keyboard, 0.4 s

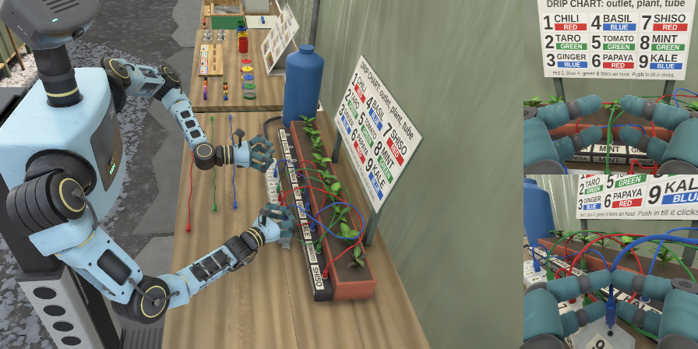R 112 825 831, 70 0 71, 71 -2 -70, 0, tips 19 -6 108, 19 7 109, -19 12 108, -19 -12 108. L 68 713 980, 99 0 14, 14 0 -99, 16, tips 19 16 109, 19 -16 109, -19 -17 109, -19 17 109. Base. Camera 926, 2 63 77, 100 -3 0

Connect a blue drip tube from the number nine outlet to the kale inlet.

R> a1 f7 s1
